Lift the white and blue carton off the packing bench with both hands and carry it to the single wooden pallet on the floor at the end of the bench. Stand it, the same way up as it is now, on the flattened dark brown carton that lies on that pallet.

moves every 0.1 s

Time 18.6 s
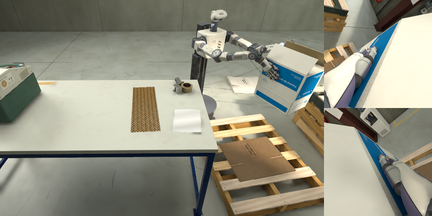C537 R738683632597523507496545411028t551605574i527643597m505653602r482645598l460625583e632687703 L766683647440523423424455547028t551395574i527356597m504347602r483355597l461377585e739694764

R508515508i500500499e504518502 L490515497e497515498
R508515509i500500499r501496504e504518502 L490515497e497515498
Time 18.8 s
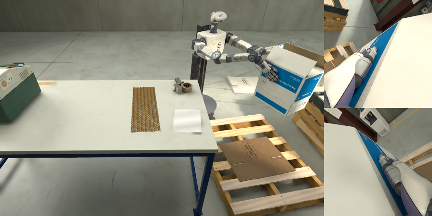C537 R738687632597523507496545411028t551605574i527644597m505653602r482645598l460625583e632691703 L766687647440523423424455547028t551395574i527356597m504347602r483355598l461377585e739698764

R508516509i500500498e504519502 L490516497r500503504e497516498
R508516508i500500498m501494506e504519502 L490517497l499500500e497517498
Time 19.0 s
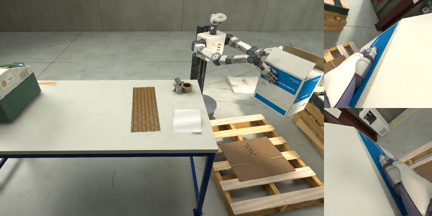C537 R738691632597523507496545411029t551605574i527644597m505653602r483645598l460625583e632696703 L766691647440523423424455547028t551395574i527356597m504347602r482355597l461377585e739702764

R508518508i500502496e504520502 L490519497e498518497
R508517508i500502495e504520502 L490517497r501504504e497518498
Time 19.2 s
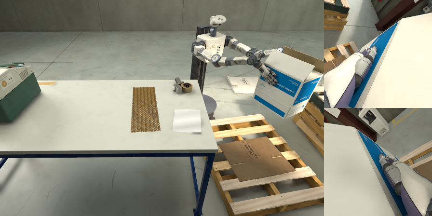C537 R738695632597523507496545411029t551605574i527644596m505653602r482645597l460625583e632700703 L766696647440523424424455547028t551395574i527356597m504347602r482355598l460377585e739707764

R508518509i500502495e504522502 L490518497e497519497
R507520509i500503493e504523502 L490520497e497520498
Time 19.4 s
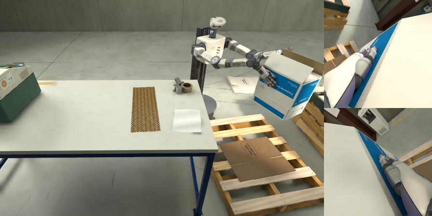C537 R738700632597522507496545411029t551605574i527645596m504654601r482645597l460625583e632704703 L766700647440523423424455547028t551395574i527356597m504347602r482355598l460377585e739711764

R507518508t499500501m501493507e504520502 L490518497r500504503e497518498
R508516508i500501497e505518502 L490516497i499505504e497517498
